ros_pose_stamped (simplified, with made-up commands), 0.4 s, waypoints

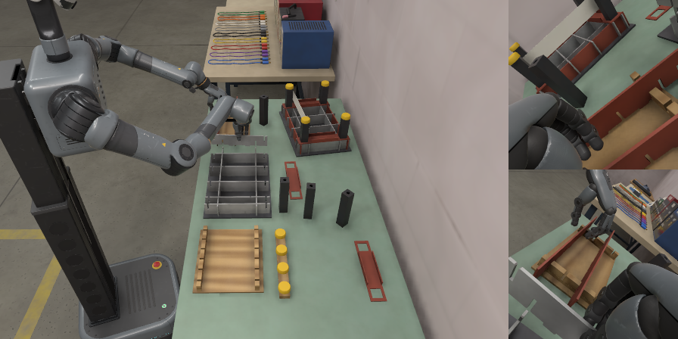R 596 114 117, -1 5 -100, 30 95 4, 0, tips 17 40 123, 24 55 125, 6 54 124, -13 53 120. L 579 381 84, 0 0 -100, -95 32 0, 30, tips 17 -24 124, 26 -70 125, 6 -70 125, -15 -70 121. Base. Camera 239 -1153 1044, 24 73 -64, 95 -32 -1
right_pose: {position: {x: 0.5957, y: 0.1137, z: 0.1168}, orientation: {x: -0.149, y: -0.989, z: -0.022, w: 0.007}}
right_gripper: {position: 0.0000}
right_thumb: {thumb_x: 0.0168, thumb_y: 0.0401, thumb_z: 0.1234}
right_index: {index_x: 0.0242, index_y: 0.0552, index_z: 0.1246}
right_middle: {middle_x: 0.0056, middle_y: 0.0544, middle_z: 0.1242}
right_ring: {ring_x: -0.0132, ring_y: 0.0534, ring_z: 0.1204}
left_pose: {position: {x: 0.5792, y: 0.3809, z: 0.0840}, orientation: {x: -0.584, y: 0.812, z: -0.001, w: 0.001}}
left_gripper: {position: 0.0297}
left_thumb: {thumb_x: 0.0170, thumb_y: -0.0236, thumb_z: 0.1237}
left_index: {index_x: 0.0256, index_y: -0.0698, index_z: 0.1248}
left_middle: {middle_x: 0.0056, middle_y: -0.0697, middle_z: 0.1247}
left_ring: {ring_x: -0.0147, ring_y: -0.0701, ring_z: 0.1205}
base: {forward: 0.0000, left: 0.0000, turn_left: 0.000}

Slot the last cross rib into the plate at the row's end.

right_pose: {position: {x: 0.5945, y: 0.1117, z: 0.0997}, orientation: {x: -0.118, y: -0.993, z: -0.010, w: 0.007}}
right_thumb: {thumb_x: 0.0199, thumb_y: 0.0641, thumb_z: 0.1133}
right_index: {index_x: 0.0232, index_y: 0.0392, index_z: 0.1176}
right_middle: {middle_x: 0.0056, middle_y: 0.0470, middle_z: 0.1206}
right_ring: {ring_x: -0.0131, ring_y: 0.0511, ring_z: 0.1193}
left_pose: {position: {x: 0.5787, y: 0.3811, z: 0.0842}, orientation: {x: -0.584, y: 0.812, z: -0.002, w: 0.001}}
left_gripper: {position: 0.0299}
left_thumb: {thumb_x: 0.0170, thumb_y: -0.0234, thumb_z: 0.1237}
left_index: {index_x: 0.0256, index_y: -0.0705, index_z: 0.1248}
left_middle: {middle_x: 0.0056, middle_y: -0.0698, middle_z: 0.1247}
left_ring: {ring_x: -0.0148, ring_y: -0.0702, ring_z: 0.1205}
